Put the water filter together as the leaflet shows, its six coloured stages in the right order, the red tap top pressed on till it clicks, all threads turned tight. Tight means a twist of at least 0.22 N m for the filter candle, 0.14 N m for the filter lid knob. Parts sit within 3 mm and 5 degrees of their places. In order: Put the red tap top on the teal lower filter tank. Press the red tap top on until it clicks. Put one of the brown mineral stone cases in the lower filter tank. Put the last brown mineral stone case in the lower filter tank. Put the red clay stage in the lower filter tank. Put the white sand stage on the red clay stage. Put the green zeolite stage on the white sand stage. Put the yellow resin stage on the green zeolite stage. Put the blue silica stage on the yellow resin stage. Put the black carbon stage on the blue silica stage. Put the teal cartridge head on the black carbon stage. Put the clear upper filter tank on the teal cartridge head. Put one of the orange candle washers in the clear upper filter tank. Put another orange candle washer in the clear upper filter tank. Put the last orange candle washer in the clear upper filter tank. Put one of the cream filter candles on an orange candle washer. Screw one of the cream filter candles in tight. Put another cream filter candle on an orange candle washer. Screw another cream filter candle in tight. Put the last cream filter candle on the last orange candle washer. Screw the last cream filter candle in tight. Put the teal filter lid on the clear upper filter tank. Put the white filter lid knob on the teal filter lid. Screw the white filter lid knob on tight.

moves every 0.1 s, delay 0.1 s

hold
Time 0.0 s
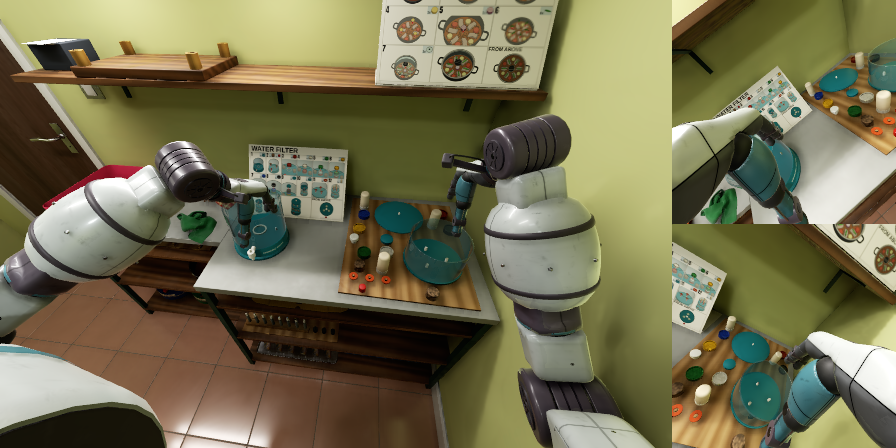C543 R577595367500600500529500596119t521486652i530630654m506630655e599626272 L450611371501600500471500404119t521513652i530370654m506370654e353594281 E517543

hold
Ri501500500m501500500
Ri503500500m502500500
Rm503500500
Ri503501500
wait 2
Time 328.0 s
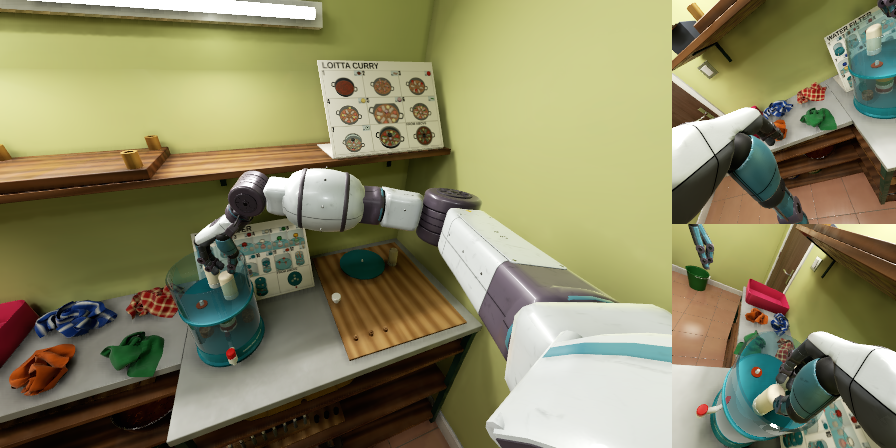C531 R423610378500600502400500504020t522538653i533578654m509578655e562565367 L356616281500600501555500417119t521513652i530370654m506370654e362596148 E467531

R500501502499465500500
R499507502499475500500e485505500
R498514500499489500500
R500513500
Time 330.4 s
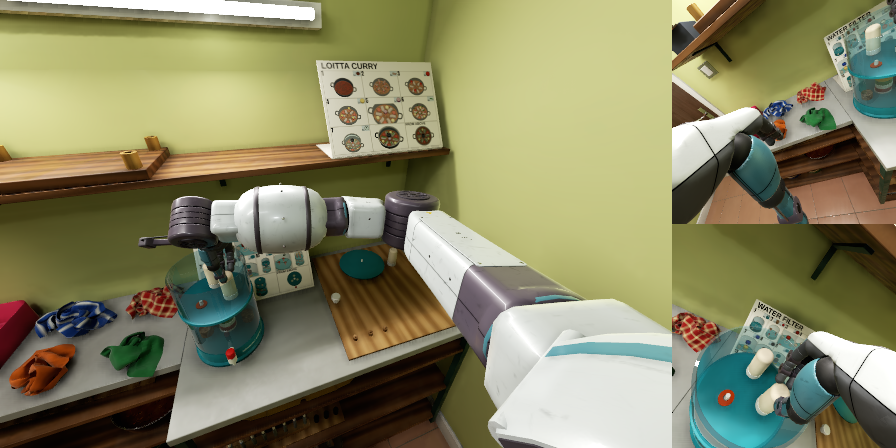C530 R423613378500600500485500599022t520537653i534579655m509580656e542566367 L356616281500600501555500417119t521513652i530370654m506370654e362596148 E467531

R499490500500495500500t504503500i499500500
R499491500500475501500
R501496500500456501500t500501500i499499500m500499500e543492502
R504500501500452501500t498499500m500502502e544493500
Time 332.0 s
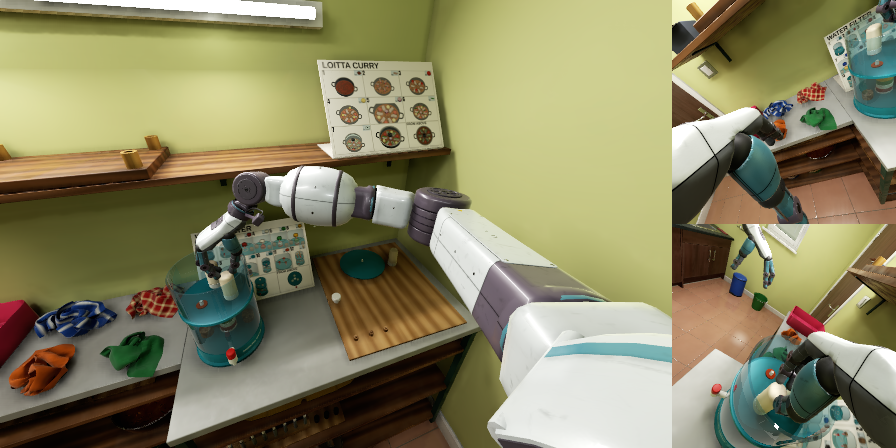C531 R423613378498600501405499468019t522538654i533578655m509577654e558565367 L356616281500600501555500417119t521513652i530370654m506370654e362596148 E467531

R503508500499511499500e507496500
R503508499499525498500m500501501
R504508499499533498500i501500499
R504508499499535499500e514507498
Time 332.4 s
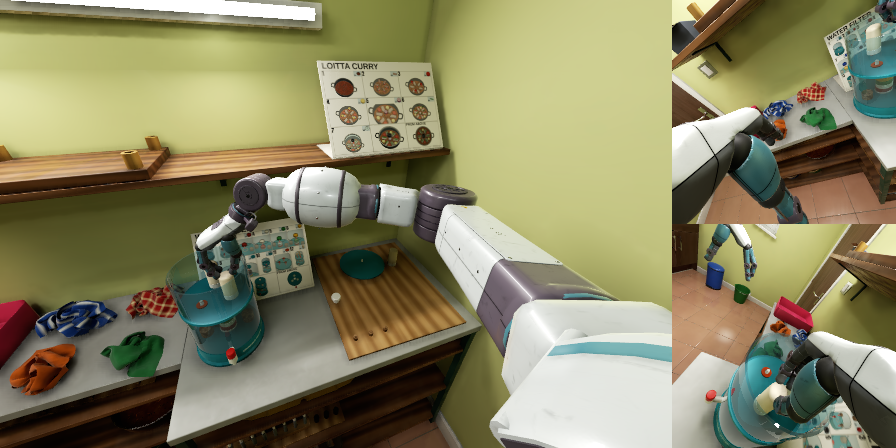C530 R423613379499600501400499498020t521538653i534578655m509578654e562561368 L356616281501600500555500417119t521513652i530370654m506370654e362597148 E467531

R503508498500536499500e508513498
R502507498500537499500
R501507498499537499500t500500499i499500500
R500507497499540499500
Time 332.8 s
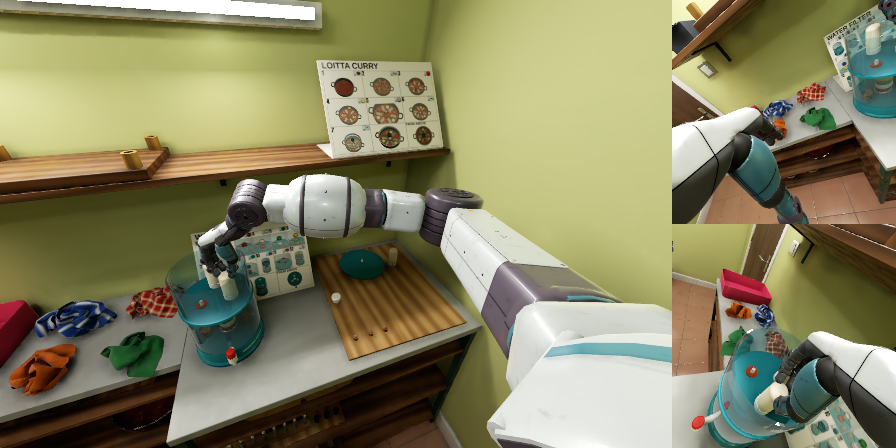C530 R423613378498600501413498550021t520537653i534578654m509580655e563565367 L356616281501600500555500417119t521513652i530370654m506370654e362596148 E467531

R499505497500542499500m500497500
R499505499500547499500t501501500e463505501
R497505500499553498500i500499501m500496499e450505500
R497505501500544498500t502502500m500496498e453505498
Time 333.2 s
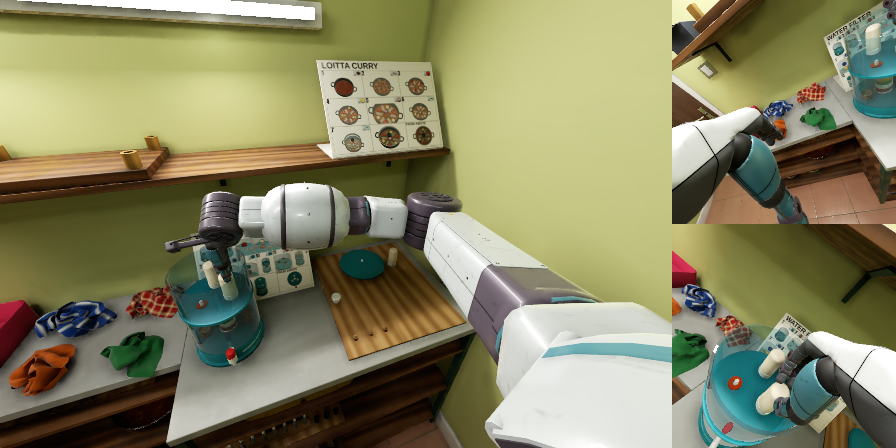C530 R423613377498600500466500594022t520536653i534578654m509580656e548567367 L356616281500600500555500417119t521513652i530370654m506370654e362596148 E467531

R498504500501522498500m500496498
Rt503504500
Ri500501501
R499504500500501500500t504505500m500495498
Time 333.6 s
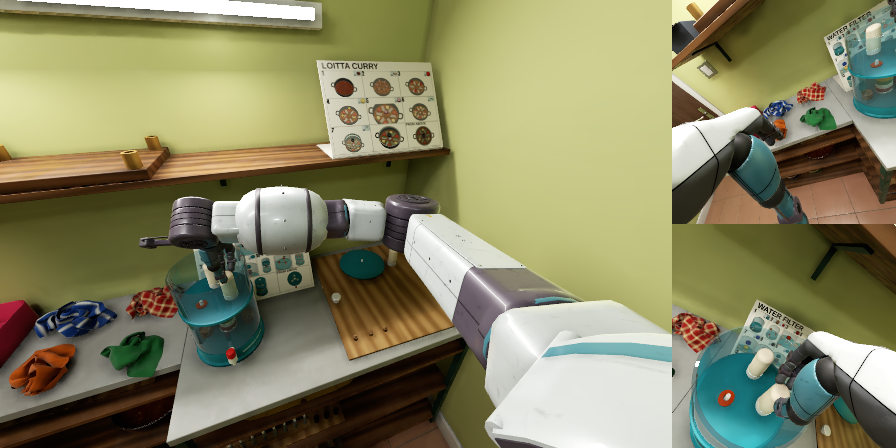C530 R423613377499600501484499599022t520536653i534577655m509579655e542568367 L356616281500600501555500417119t521513652i530370654m506370654e362596148 E467531

hold
Rt504505499i500501500
R499501500t504506499
R499493500
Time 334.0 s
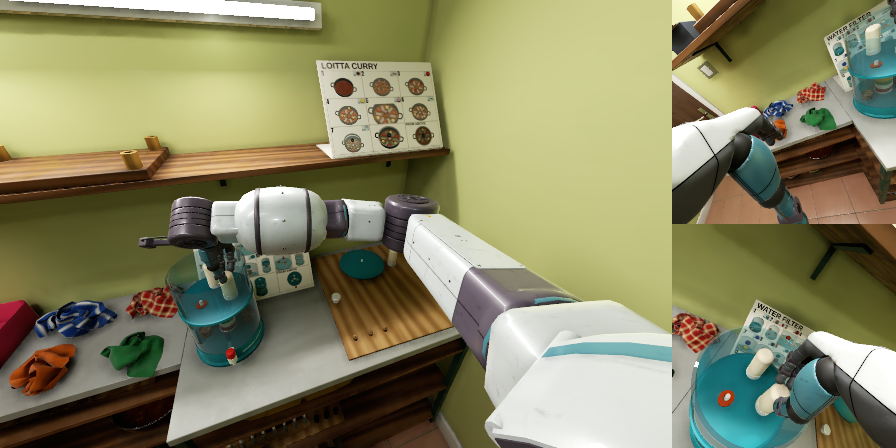C530 R423613377499600501485499599022t521536654i534578655m509579655e542568367 L356616281500600501555500417119t521513652i530370654m506370654e362596148 E467531

R499490500500487500500t504506499i499501499m500494497
R499492500500464500500t502505499i500500499m500495498e535490502
R502498501500451500500t499499500m500502501e546492501
R504499501500452501500t497497500e542492500
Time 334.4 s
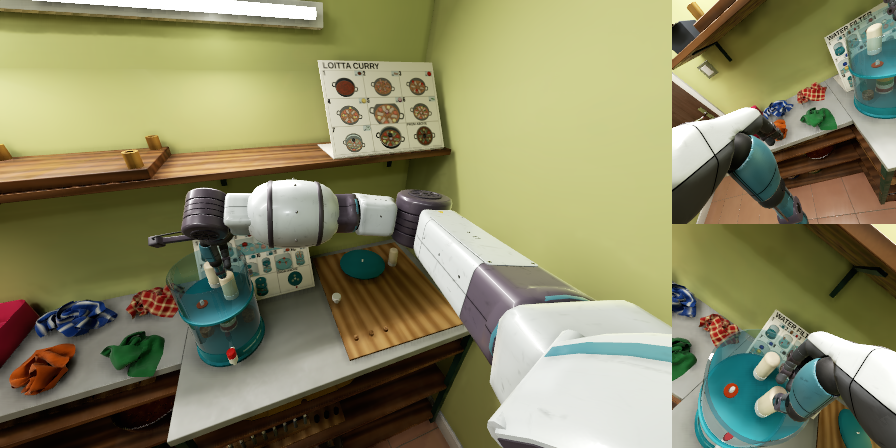C530 R423610378501600501444500583014t524542653i534578654m509574653e553565368 L356616281501600501555500417119t521513652i530370654m506370654e362596148 E467531

R503501501499456502500m500503501e534489500
R500501502499460502500t498498500
R499500502499462501500m500501500
R500501502499463501500
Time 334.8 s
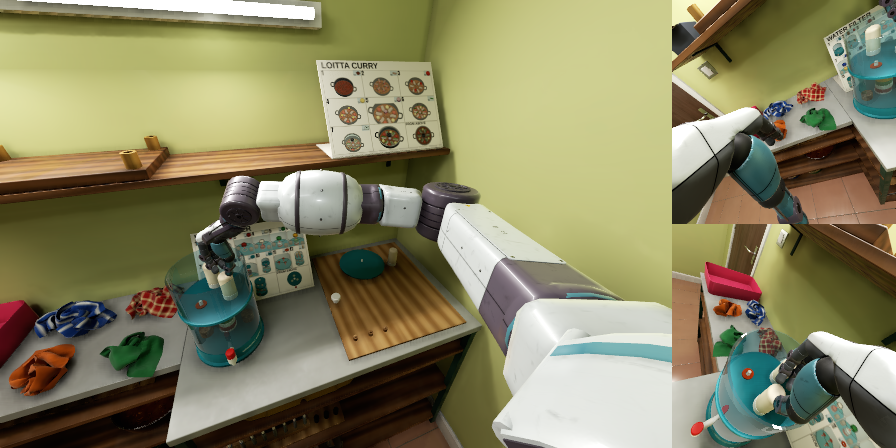C531 R423610378501600502406500534019t521539653i534578654m509577654e562561367 L356616281500600501555500417119t521513652i530370654m506370654e362596148 E467531

R500500502499465501500
R501501502499465501500
R500501501499465501500e486505501
R499504501499471500500
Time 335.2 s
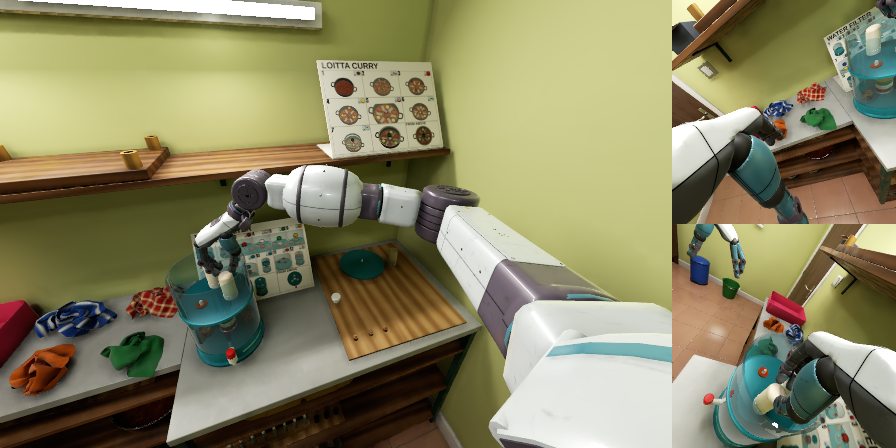C531 R423610378499600501402499482019t521539653i534578654m509578654e560563367 L356616281500600501555500417119t521513652i530370654m506370654e362596148 E467531

R499510501499484500500
R499514500
R501509500
R502507500500506499500m500501501
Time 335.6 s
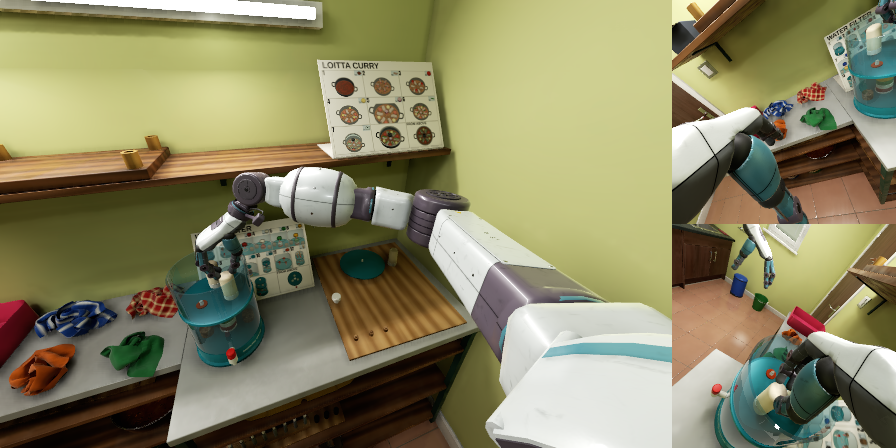C530 R423613378498600501405498468019t521538653i534578654m509577653e557566367 L356616281500600501555500417119t521513652i530370654m506370654e362596148 E467531

R503507500500518499500i500500501
R504507499499529499500t501500501m500501502
R504506499499533499500e517486500
R504507499500534499500e511483501
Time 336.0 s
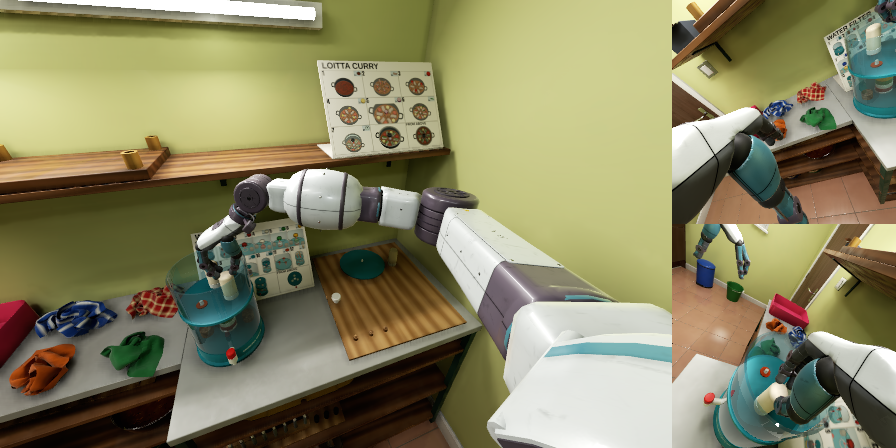C530 R423613378498600501400498504021t521538654i534578655m509580655e563562367 L356616281501600501555500417119t521513652i530370654m506370654e362597148 E467531

R502507499500534499500t501500500m500498501
R501505499500534499500
R501505500500536499500m500496499
R501505500500540499500t502501500i499500500m500494498
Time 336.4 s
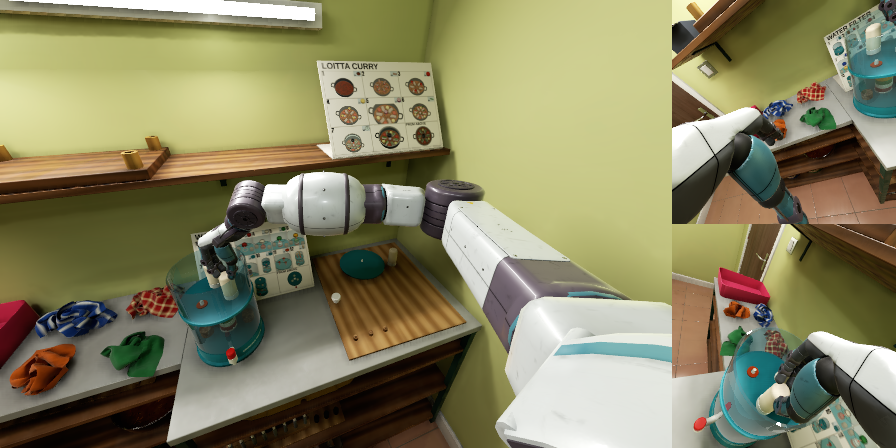C530 R423613377499600500415499552022t521537654i534577655m509582657e562560368 L356616281501600501555500417119t521513652i530370654m506370654e362596148 E467531

R500505500500543499500e473503502
R499505500500549499500m500493497e461502502
R498505501500554499500t502503499e448505500
R498504501501541499500m499492497
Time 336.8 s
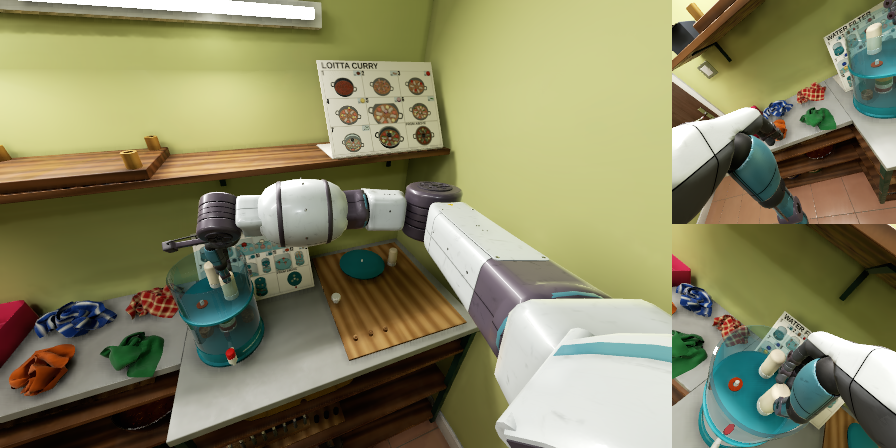C530 R423613377498600500469500595024t519535654i533578655m510580655e547562368 L356616281500600500555500417119t521513652i530370654m506370654e362596148 E467531

R498504500501518498500t504505499
Rt505506499
Rt506507499m499492498
R500503500500501500500t506508498i500500499m499492497
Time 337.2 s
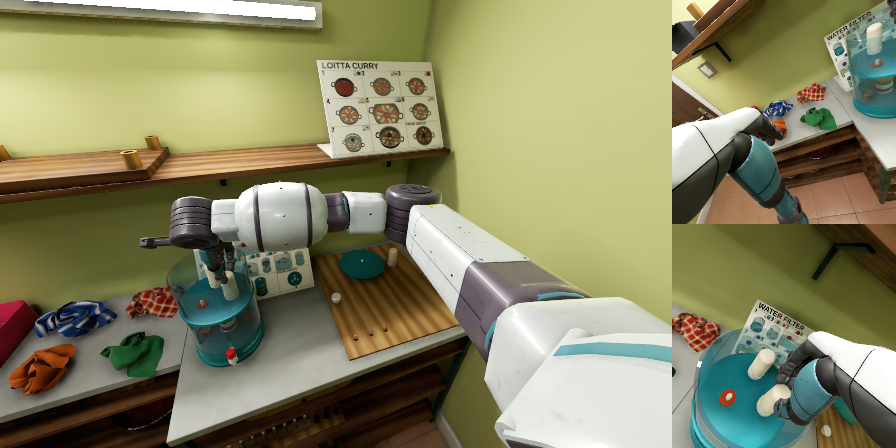C530 R423613377499600500484500599024t519534654i533578655m509580655e542562367 L356616281500600501555500417119t521513652i530370654m506370654e362596148 E467531

R499501499500499500500
R499497499500496500500t506509499m500492497
R499492500500494500500t505509499i501500500
R500487500500494501500t504509499m500492497
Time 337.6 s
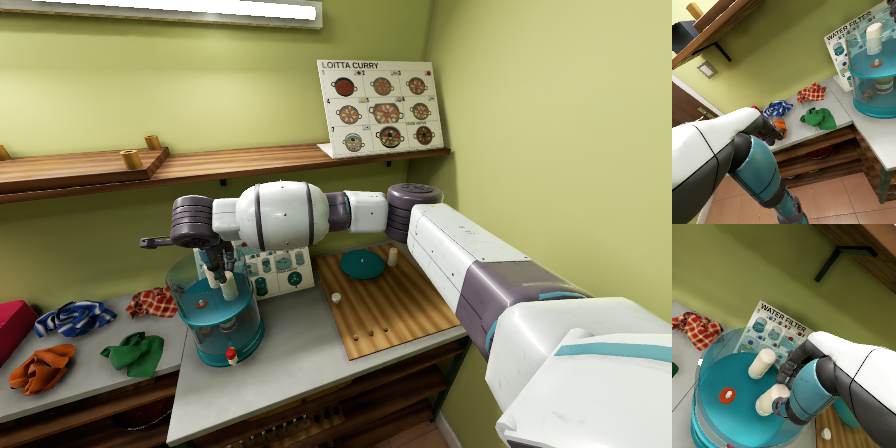C531 R423612377500600500478500598018t524538653i533578654m509577654e544561367 L356616280501600501555500417119t521513652i530370654m506370654e362596148 E467531

R500489500500496501500t501507499m500495498
Rt498498500m500504501
Rt496495501m500506502
Rt496494501
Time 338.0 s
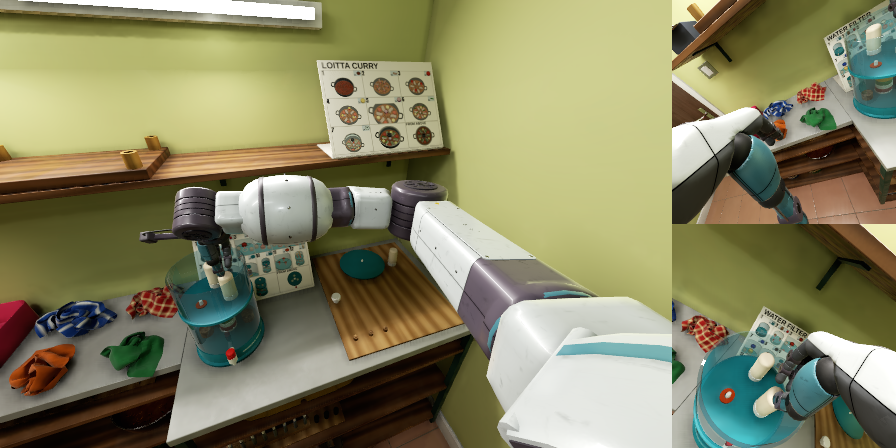C530 R423609377499600500475499597015t524541653i534578654m509575653e545560368 L356616281500600501555500417119t521513652i530370654m506370654e362596148 E467531

hold
hold
R501500500
R501500500
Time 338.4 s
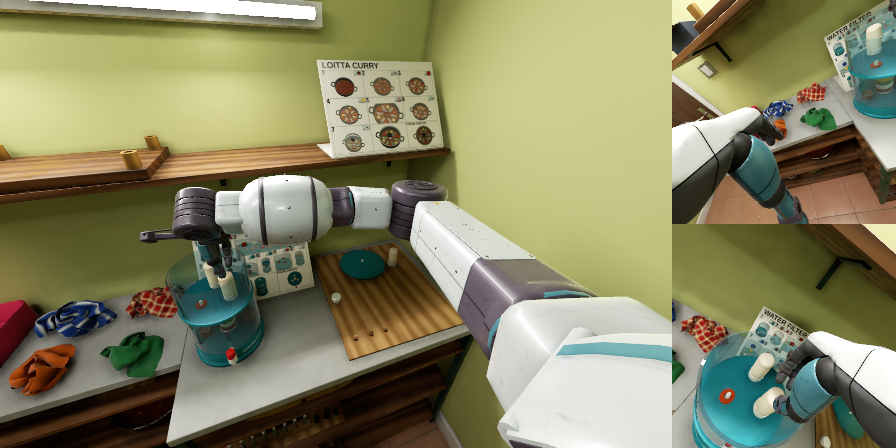C531 R423609377499600500475499597019t521538653i534578654m509577654e545560368 L356616281500600501555500417119t521513652i530370654m506370654e362596148 E467531

hold
hold
R501501501499492503500t500498500i499502500m500503500
R502500502499485506500t500494500i499505500m500506500e527501500
R504500503498484506500t500491500i500509500m500509500
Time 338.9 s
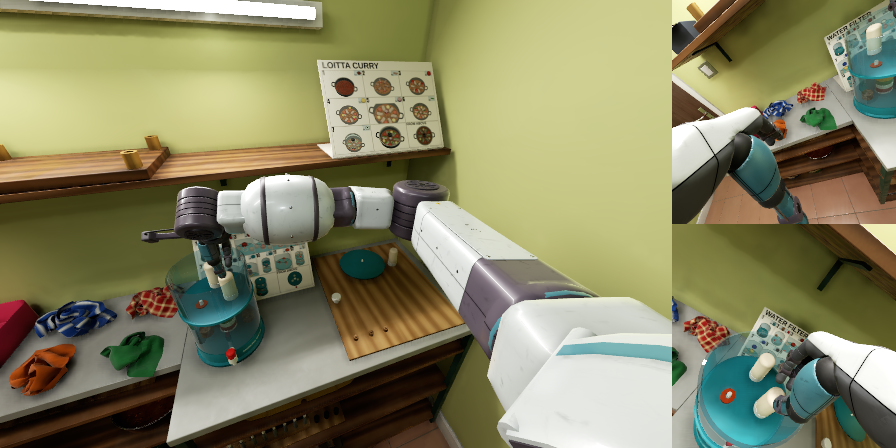C530 R423609378496600499467499595021t521537653i534579654m509579654e551561368 L356616281501600501555500417119t521513652i530370654m506370654e363596148 E467531

R503499503498486506500t500489500i500510500m500510500
R501501502499491504500t500491500i500509501m500509501
hold
Ri500503500m500503500
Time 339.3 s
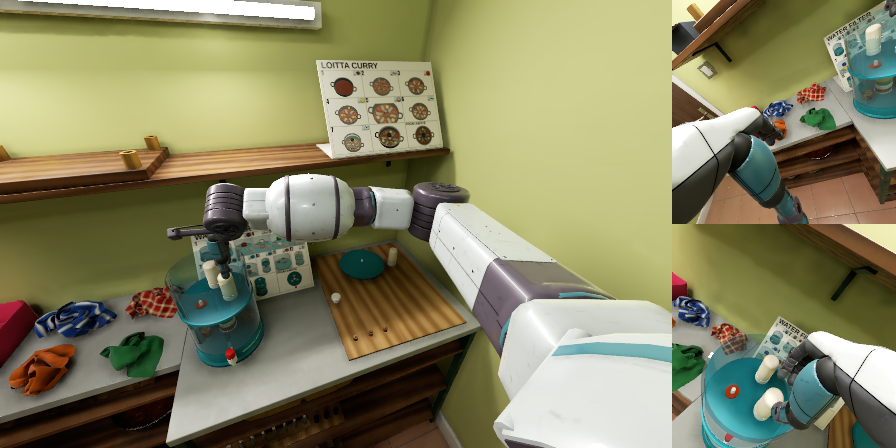C531 R423609378490599497452498588044t521526653i533591655m509591655e557562367 L356616281500600501555500417119t521513652i530370654m506370654e362596148 E467531

hold
hold
R501500500
hold
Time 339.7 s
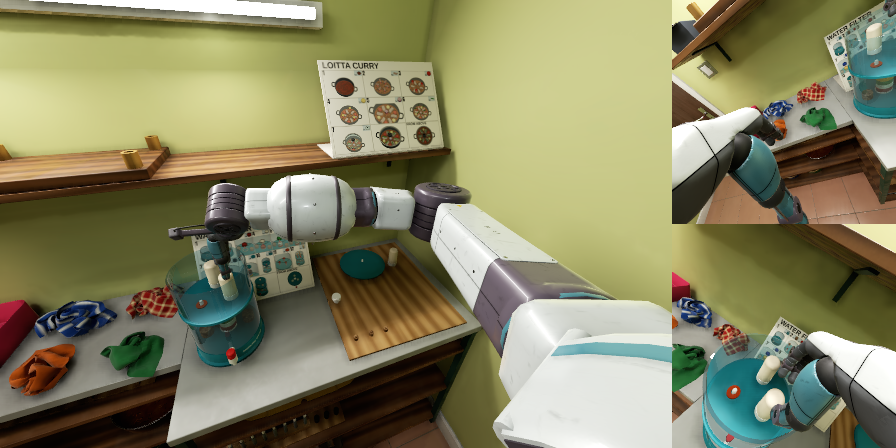C531 R423609378490599497452498588048t521524653i534592654m509592654e557562368 L356616281501600501555500417119t521513652i530370654m506370654e362596148 E467531

hold
hold
hold
R500509498499500500500
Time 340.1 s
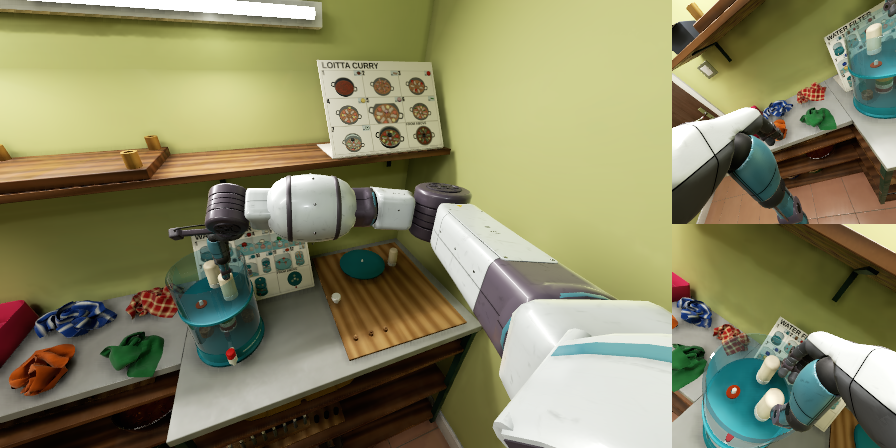C531 R423609378490599497452498588048t521524653i534592654m509592654e557562368 L356616281501600501555500417119t521513652i530370654m506370654e362596148 E467531

R500517497
R500520498
R499516499
R499509499
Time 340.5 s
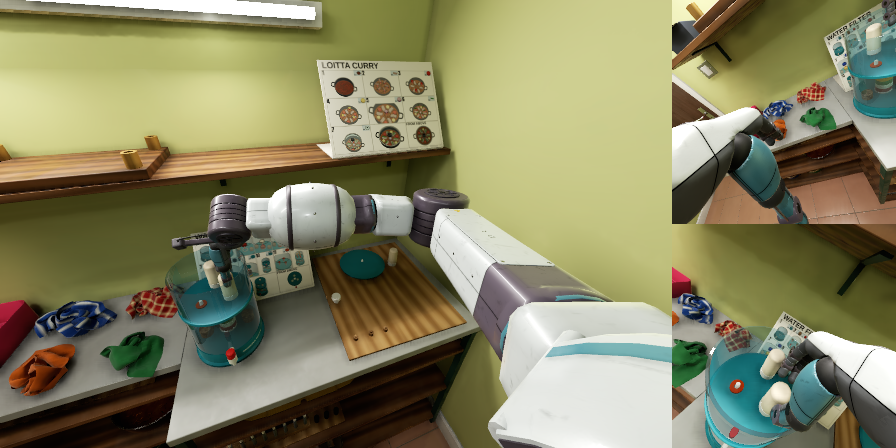C531 R423616377490599496452499588048t521524653i534592654m509592654e557566367 L356616281500600501555500417119t521513652i530370654m506370654e362596148 E467531

hold
hold
hold
Rt500503500i500499500m500498500
Rt500506500i500496500m500495500
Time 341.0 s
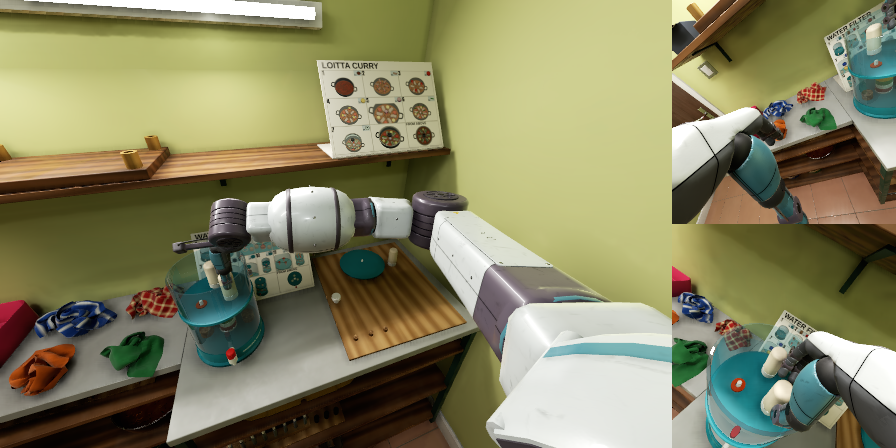C531 R423617377490599496452499588048t521524653i534592654m509592654e557566367 L356616281500600501555500417119t521513652i530370654m506370654e362596148 E467531

hold
Rt500505500i500496500m500495500
Rt500504500i500496500m500495500
Rt500499500i500496500m500495500
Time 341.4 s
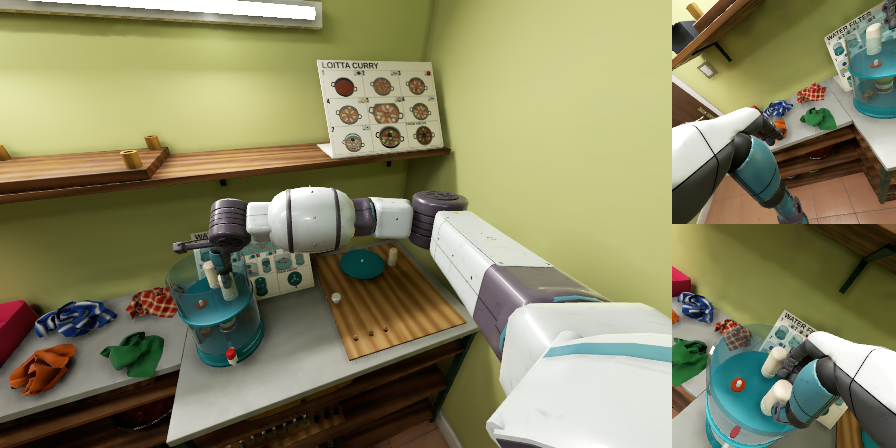C531 R423617377490599496452499588037t521530654i533588654m509586654e557566367 L356616281500600501555500417119t521513652i530370654m506370654e362596148 E467531

R500500500i500496500m500495500
Ri500496500m500495500
Ri500496500m500501500
Ri500495500m500501500
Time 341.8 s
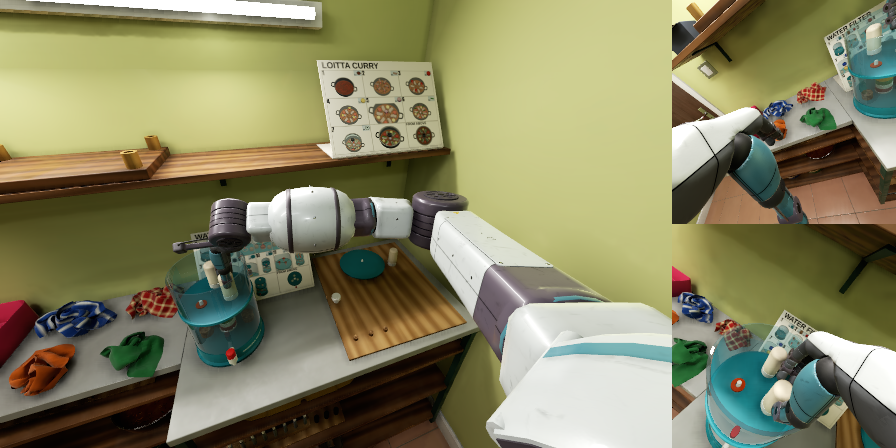C531 R423617377490599496452499588034t521528654i534583655m509582655e557566367 L356616281500600501555500417119t521513652i530370654m506370654e362596148 E467531

R501503499t501508498i500498499m500496498
R501505499t502519496i499493498m500490497e500499500
R500506499t502527493i498489496m499486495
R500506500500501500500t503529492i498486496m499485495
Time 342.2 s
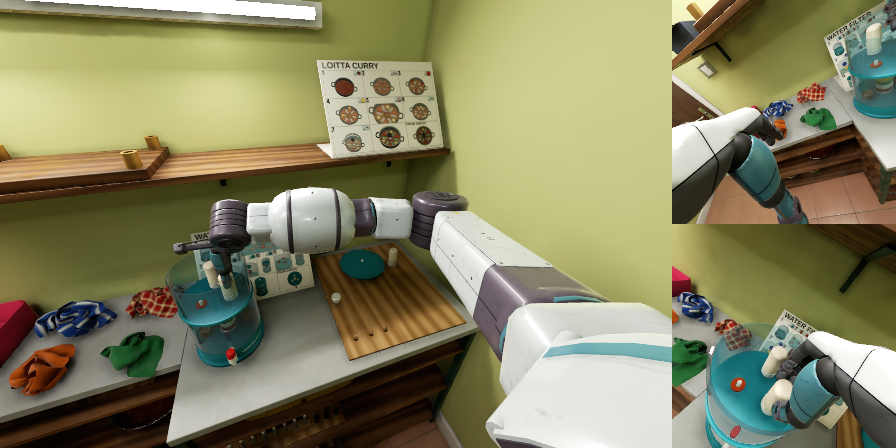C530 R423617377490599496452499588030t521532653i534582654m509582654e557566367 L356616281500600501555500417119t521513652i530370654m506370654e362596148 E467531

R500506500500508500500t503532490i498484496m499483494
R500506500500514499500
R500506500500517499500
R500506500500518499500t506531490i497486495
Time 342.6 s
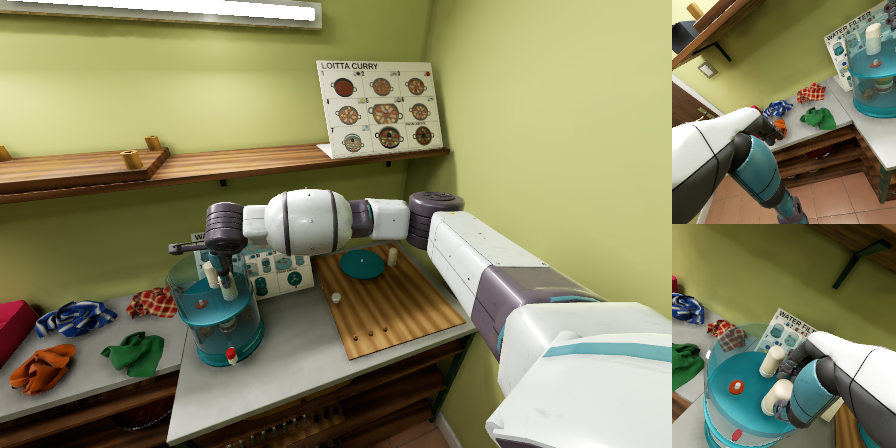C530 R423617377489599498464498593028t518532653i534581654m509582654e553567367 L356616281500600500555500417119t521513652i530370654m506370654e362597148 E467531

R501506500499519499500e482503500
R501506500500518499500e482502500
R501506500500511499500
Rt510531490m499482493
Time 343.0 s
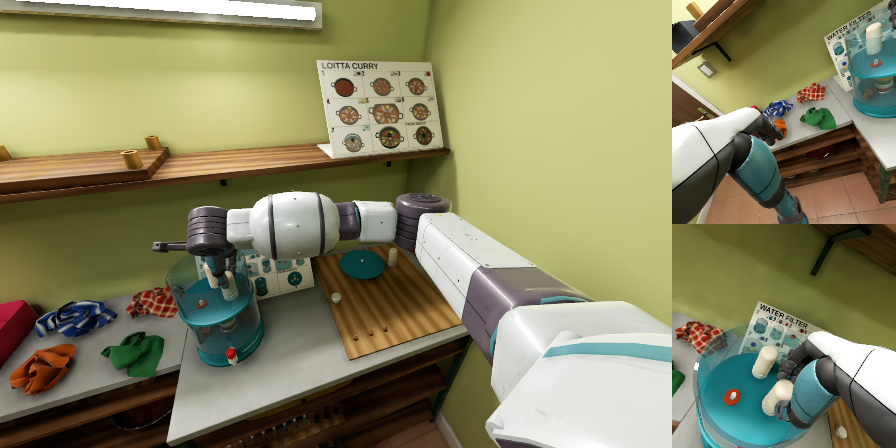C530 R423617377489599500488499599028t516533652i534580654m509582655e547568367 L356616281501600500555500417119t521513652i530370654m506370654e362596148 E467531

hold
hold
R501506500500502500500t512531490
hold
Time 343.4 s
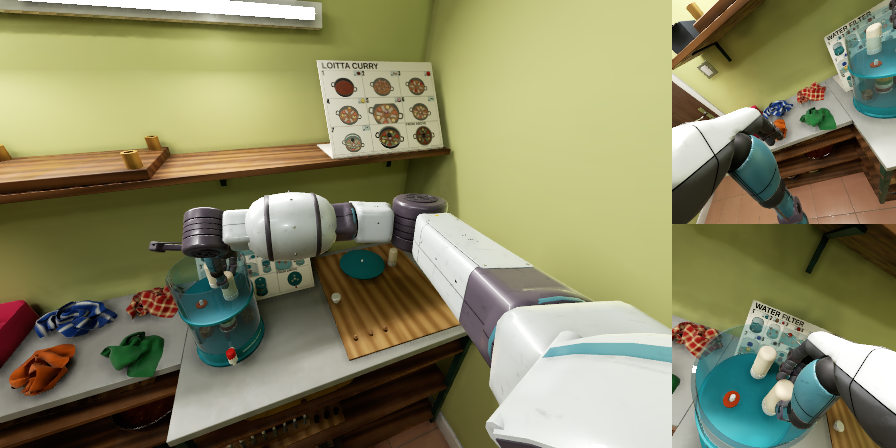C530 R423617377489599500489499599028t516533652i534580654m509582655e546568367 L356616281501600501555500417119t521513652i530370654m506370654e362596148 E467531

hold
R501506501500507499500
R501506500500513499500
R500506500499514500500t513531490i497486496
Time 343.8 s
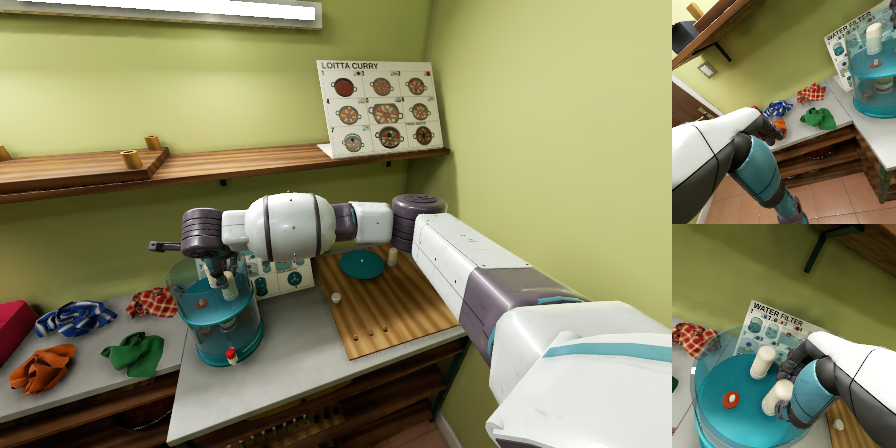C530 R423617377489599501495499600028t517533652i534581654m509582655e544569367 L356616281500600501555500417119t521513652i530370654m506370654e362596148 E467531

R500506500499512500500
R500506500500508499500
hold
Rt515532489
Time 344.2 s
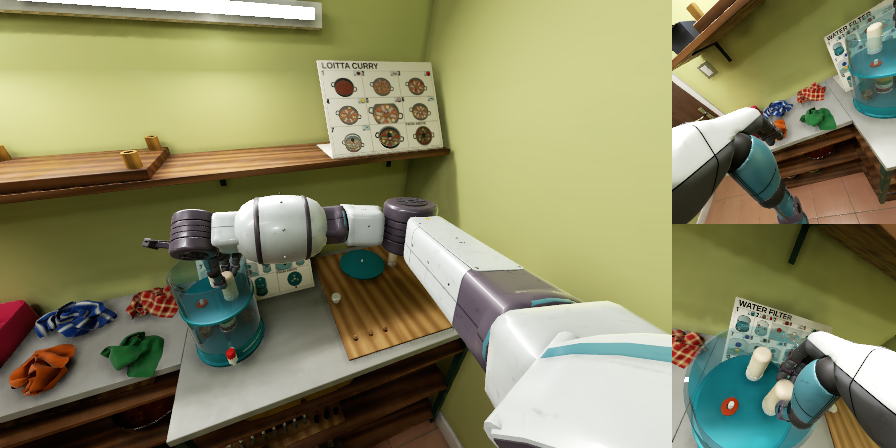C530 R423617377489599502508499600028t517533652i534581654m509582655e541570366 L356616281500600501555500417119t521513652i530370654m506370654e362596148 E467531

hold
hold
R500503500t508516497i499492498m499490497
R500501500t499500500i500499500m500499500
Rt499500500i500501500m500501500
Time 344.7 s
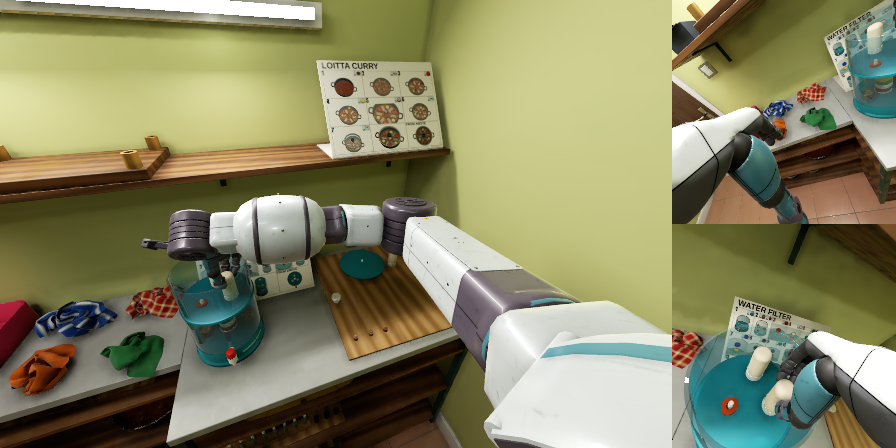C530 R423617377489599502508499600029t518532653i534581654m509582655e541569366 L356616281501600501555500417119t521513652i530370654m506370654e362596148 E467531

Rt499500500
R500501500i500501500m500501500
Rt501500500i500501500m500501500
R500498500t501496500i500505500m500505500
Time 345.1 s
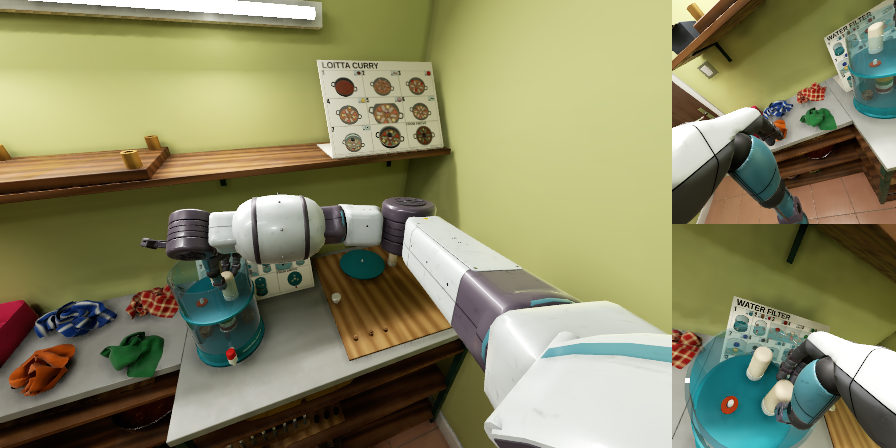C530 R423617377489599502509499600033t516530653i534583654m509584655e540569366 L356616281500600501555500417119t521513652i530370654m506370654e362596148 E467531

R500493499t503492500i499510500m500510500
R501484500t504492500i499510500e500489502
R502476503500501500500t503496500i500506500e501485502
R508472509t502499500i500502500m500501499e506485502
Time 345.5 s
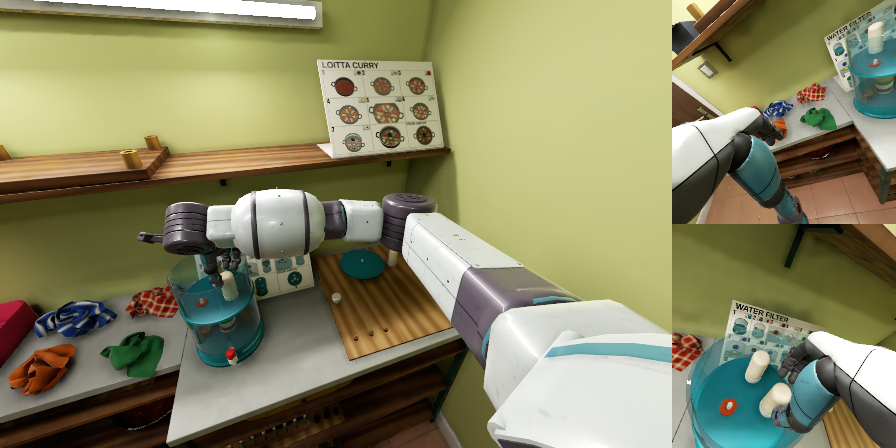C531 R423610377489599502510499600050t520522653i534593654m509594655e541566367 L356616281500600501555500417119t521513652i530370654m506370654e362596148 E467531

R514473515500502500500e513486503
R524480525499503500500e522489503
R532488533499504500500e530492502
R540498540500505500500e537496500
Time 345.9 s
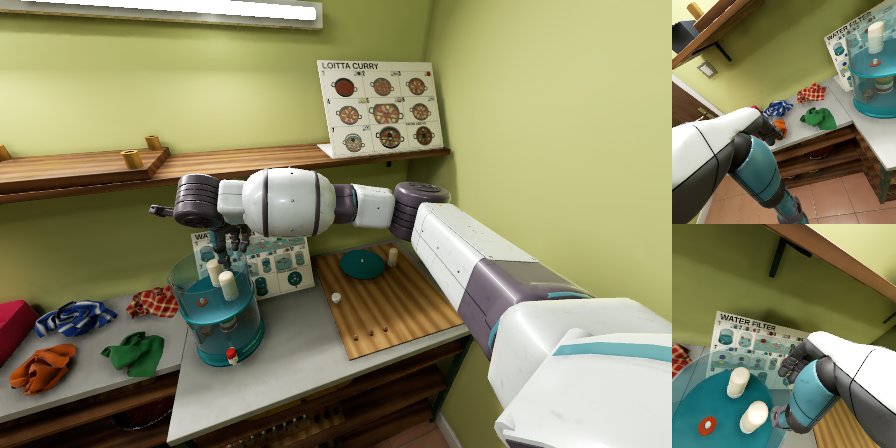C530 R433601387489599502514499599050t521522653i534593654m509593654e550561368 L356616281501600501555500417119t521513652i530370654m506370654e362596148 E467531

R545508543500507500500e540501498
R548516544500508500500e541504496
R549519543500508500500e540505495
R548522541501508500500e537506494
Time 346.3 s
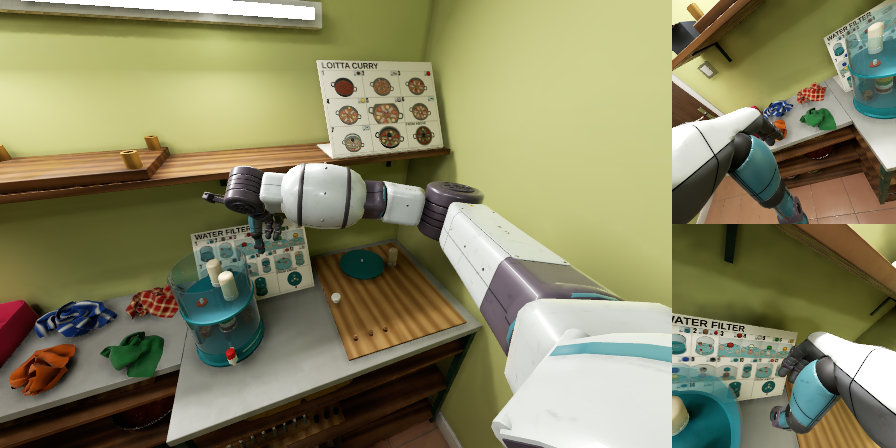C531 R453607406489599503525500597050t521522653i534593654m509593654e567561367 L356616281501600501555500417119t521513652i530370654m506370654e362596148 E467531

R548524539501508500500e534506493
R549523537500508500500e532505492
R550524536500509500500e530505491
R550525535501509500500e527505491
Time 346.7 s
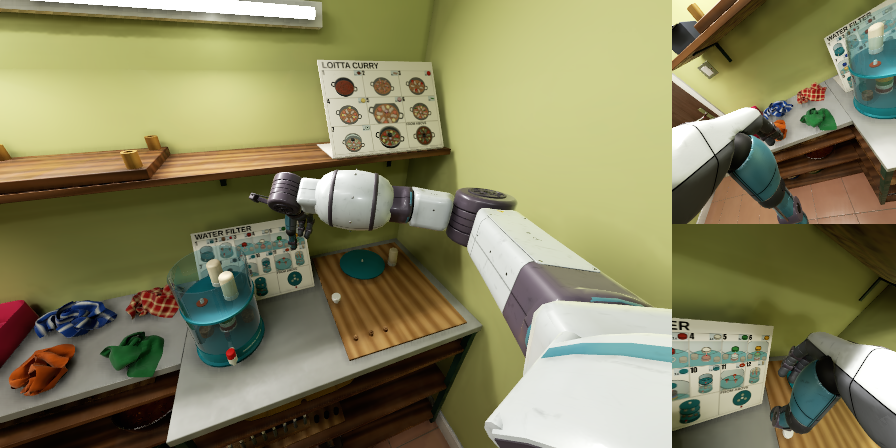C531 R475617423490599504537500593050t521522653i534593654m509593654e582564363 L356616281501600501555500417119t521513652i530370654m506370654e362596148 E467531

R551524535501509500500e526504491
R552525533500509500500e524504491
R552525532500509500500e522504491
R553524531501509500500e521503491
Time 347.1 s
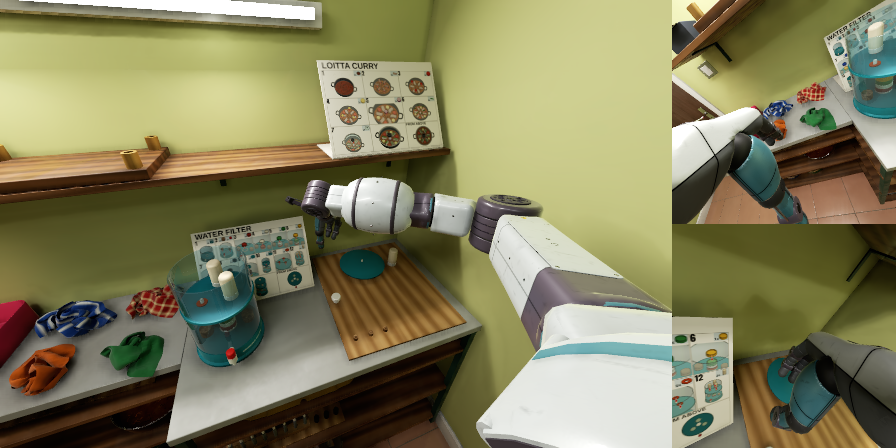C531 R497628439490599505549500587050t521522653i534593654m509593654e592566359 L356616281500600501555500417119t521513652i530370654m506370654e362596148 E467531

R554524529501509500500e520503492
R555524528500509500500e518504492
R555524527500509500500e516504492
R555522526501508500500e515502492
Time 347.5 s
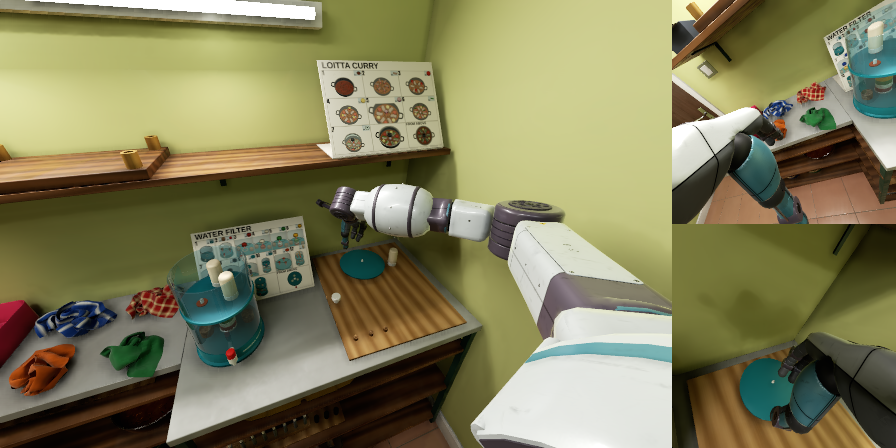C531 R521638452491599506560500580050t521522653i534593654m509593654e601567356 L356616281500600501555500417119t521513652i530370654m506370654e362596148 E467531

R556525524501507499500e513503493
R557524524501507499500e512504493
R556524522501507500500e511505494
R551522520501506500500e509504494
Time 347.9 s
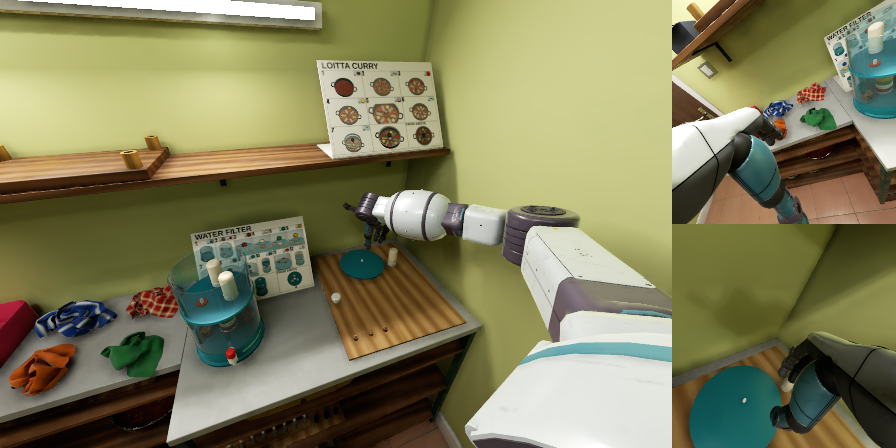C531 R546648462492599508569500573050t521522653i534593654m509593654e606568353 L356616281500600501555500417119t521513652i530370654m506370654e362596148 E467531

R546519516501504500500e507503496
R534513512501503500500
R523510507
R510505503500501499500
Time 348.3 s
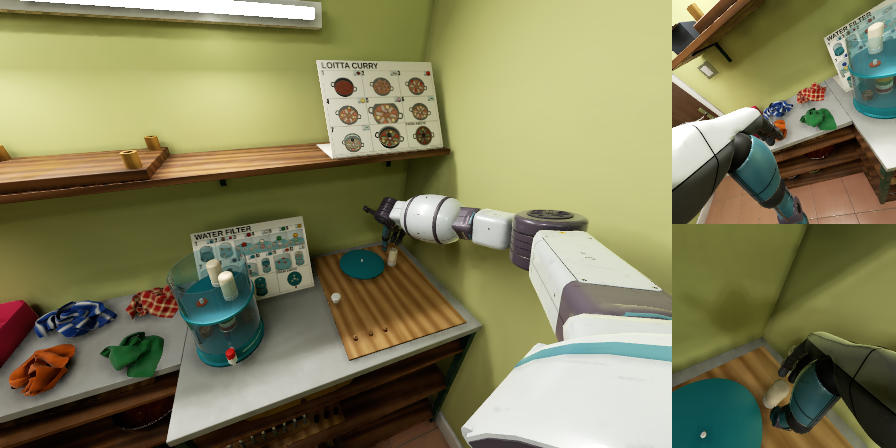C531 R562655468492599508572500569050t521522653i534593654m509593654e608570351 L356616281500600501555500417119t521513652i530370654m506370654e362596148 E467531

hold
hold
hold
hold
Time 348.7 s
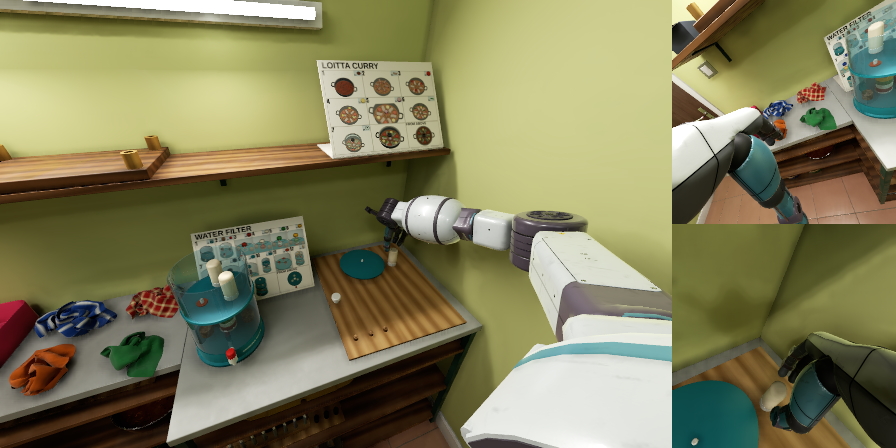C531 R562655468493599508572499569050t521522653i534593654m509593654e608570351 L356616281501600501555500417119t521513652i530370654m506370654e362596148 E467531

hold
R504506504
R508512509
R508517508
R505518505
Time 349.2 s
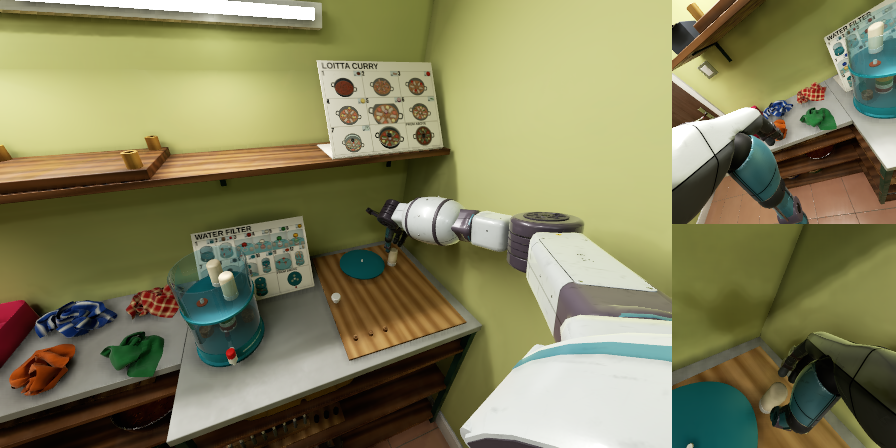C530 R564659471493599508572500569050t521522653i534593654m509593654e606572352 L356616281500600501555500417119t521513652i530370654m506370654e362596148 E467531

R502518502
R500515500
R500509500
R500503500
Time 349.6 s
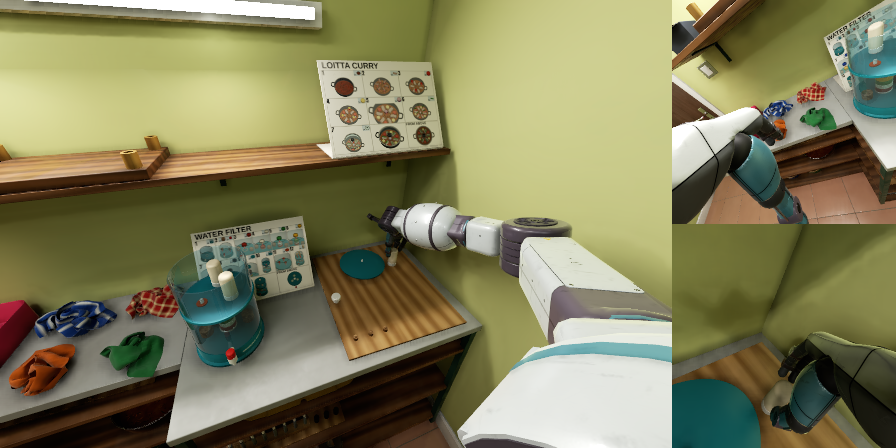C531 R565666471493599508572500569050t521522653i534593654m509593654e604575352 L356616281500600501555500417119t521513652i530370654m506370654e362596148 E467531

hold
hold
hold
Rt501503500i500497500m500497500
Rt501505500i500496500m500496500
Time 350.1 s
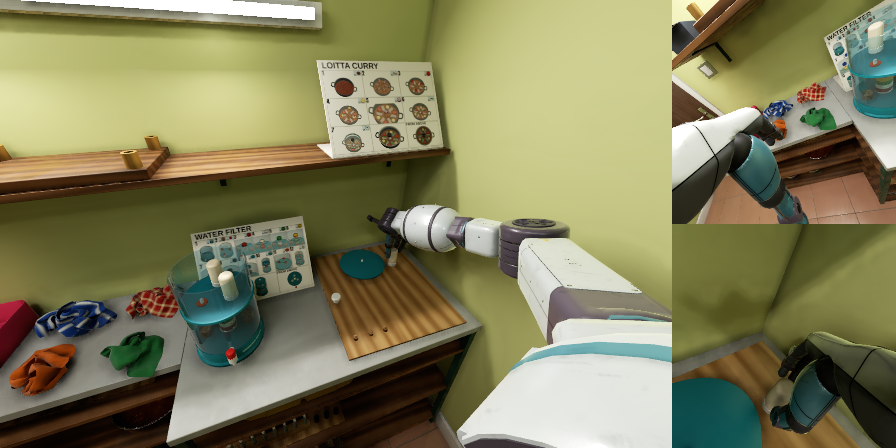C531 R565666471493599508572499569049t521523653i534593654m509593654e604575352 L356616281500600501555500417119t521513652i530370654m506370654e362596148 E467531

Ri500496500
Rt500504500i500496500m500496500
Rt500503500i500496500m500496500
Rt500503500i500496500
